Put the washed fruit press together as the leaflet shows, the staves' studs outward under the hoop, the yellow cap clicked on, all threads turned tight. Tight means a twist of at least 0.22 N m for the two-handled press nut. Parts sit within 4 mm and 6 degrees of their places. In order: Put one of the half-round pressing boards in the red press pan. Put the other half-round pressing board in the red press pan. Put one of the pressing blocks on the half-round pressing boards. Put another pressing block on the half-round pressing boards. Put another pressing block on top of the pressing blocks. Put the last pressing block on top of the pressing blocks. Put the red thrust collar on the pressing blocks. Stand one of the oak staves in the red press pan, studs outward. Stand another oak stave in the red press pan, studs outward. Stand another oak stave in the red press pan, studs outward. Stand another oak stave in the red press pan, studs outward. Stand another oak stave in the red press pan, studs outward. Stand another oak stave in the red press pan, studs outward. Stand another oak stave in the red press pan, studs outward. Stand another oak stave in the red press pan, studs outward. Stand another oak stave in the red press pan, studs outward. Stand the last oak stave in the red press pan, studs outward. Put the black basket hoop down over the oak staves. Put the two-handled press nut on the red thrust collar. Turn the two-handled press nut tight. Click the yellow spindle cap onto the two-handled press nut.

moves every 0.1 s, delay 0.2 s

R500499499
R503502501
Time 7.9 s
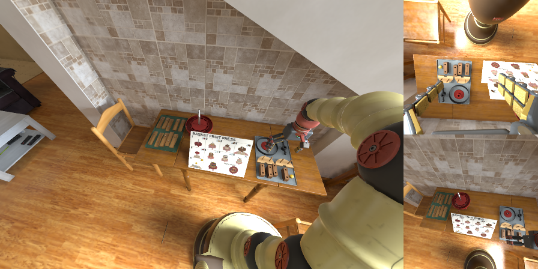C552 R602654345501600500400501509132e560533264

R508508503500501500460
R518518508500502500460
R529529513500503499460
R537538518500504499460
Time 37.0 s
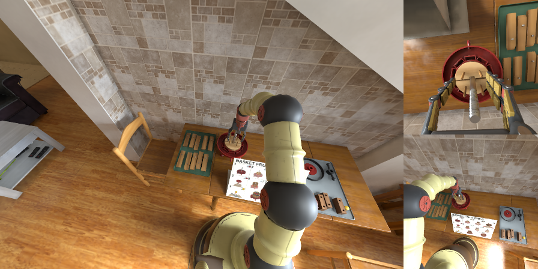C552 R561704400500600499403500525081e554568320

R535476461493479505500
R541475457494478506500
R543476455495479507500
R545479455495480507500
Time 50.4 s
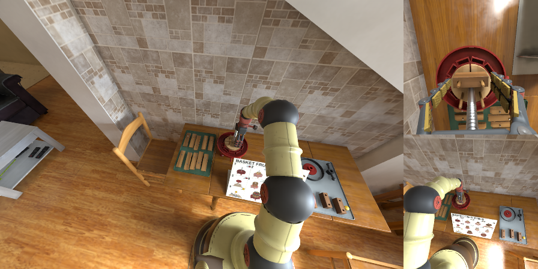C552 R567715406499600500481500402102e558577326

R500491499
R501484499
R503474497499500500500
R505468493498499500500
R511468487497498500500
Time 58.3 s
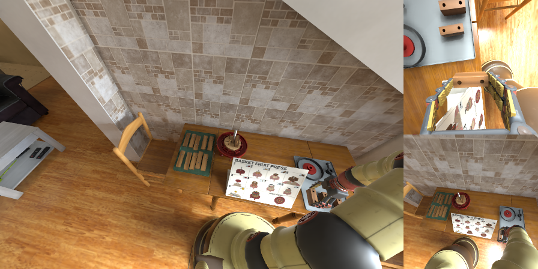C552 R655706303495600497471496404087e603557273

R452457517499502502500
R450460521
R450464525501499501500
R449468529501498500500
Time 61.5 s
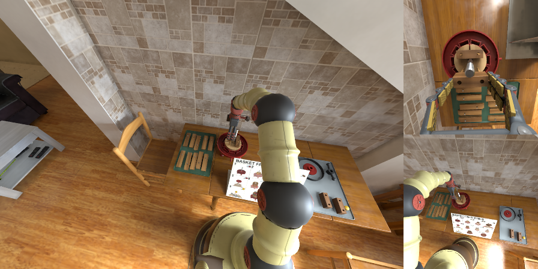C552 R551698409500600501481501402087e549568321

R502498499
hold
hold
hold
hold
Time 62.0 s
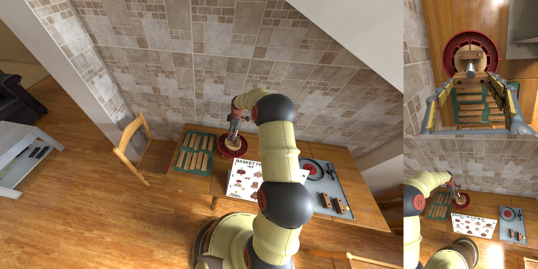C552 R551698409500600501481501402087e550568321

hold
hold
hold
hold
R501498498
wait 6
R502498498
R504499498
R505500498499501500500
R505500498
R504500499
R502501499
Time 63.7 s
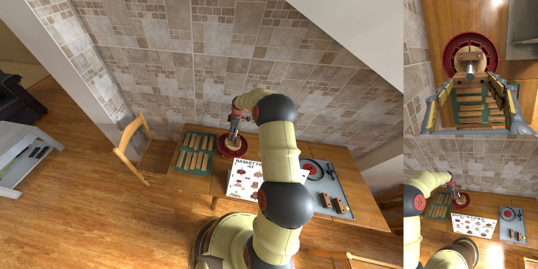C552 R553698408500600500480500402087e550568321

R500504499
R500507499
R501512499
R501517499
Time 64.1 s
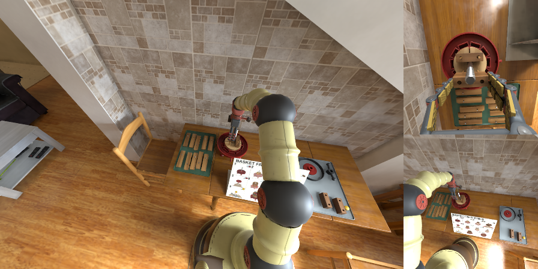C552 R553700408500600500480500402087e550569322

R501521499
R501522499501500501500
R501518498
R501513498
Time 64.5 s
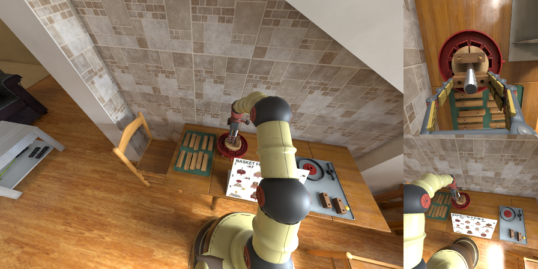C552 R553708408500600500480500402087e551574325

R501507498
R501502499
R501499499
R501499499
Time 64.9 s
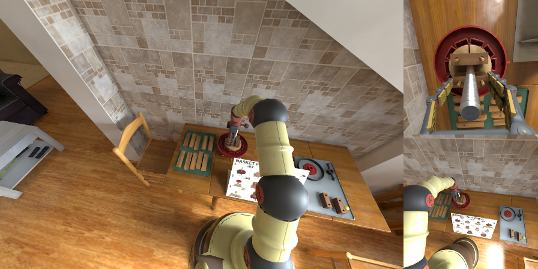C552 R553715408499600500480500402087e551577327

hold
hold
R501499499500500500515
hold
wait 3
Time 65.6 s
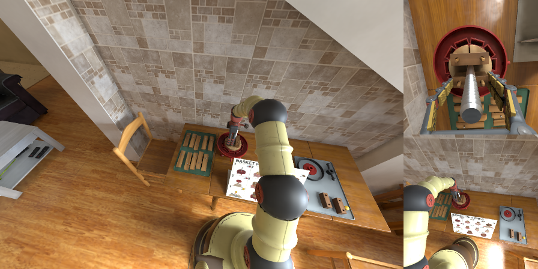C552 R553715408499600500480500402088e551578327

hold
hold
hold
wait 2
R501491499
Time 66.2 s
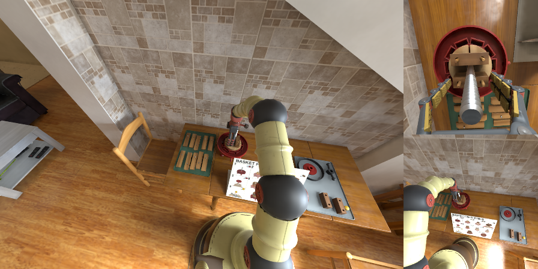C552 R553715408499600500480500402102e551578327

R501484498
R502475498500501500500
R506472495500504500500
R515477491500510499500
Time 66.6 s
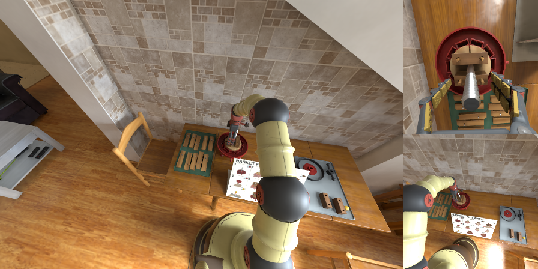C552 R553711408500600500480500402102e551576326

R525487485500516499500
R538496477499523499500
R548499471499529499500
R554502467499532499500
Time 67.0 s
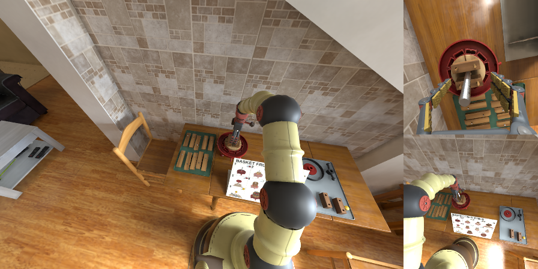C552 R562704404501600501462501408102e554569321

R555503465499532499500
R555505465499531499500
R556506465499531499500
R556507464499531499500
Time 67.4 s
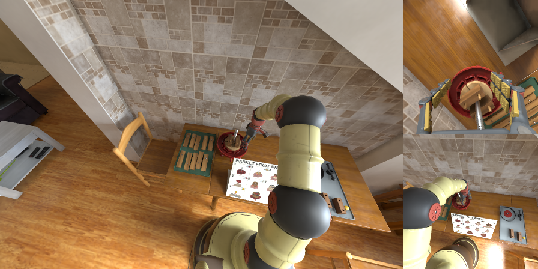C552 R584705390501600499424500436102e564565315

R555508464499531499500
R554508464499531499500
R554508464499531499500
R553509463499531498500
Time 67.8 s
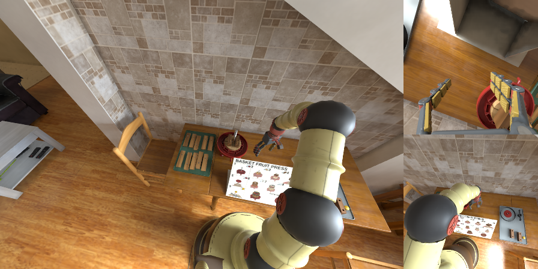C552 R608709375500600498402500478102e577565309

R552509463499531498500
R552509463499531499500
R552509463499531499500
R552510462499531499500
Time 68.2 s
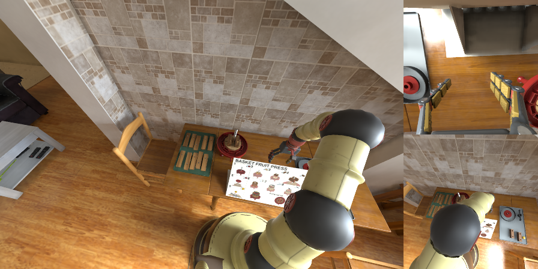C552 R632714359499600497403500525102e590566304

R551510462499531499500
R551509461499532498500
R550510461499532498500
R550510461500531498500
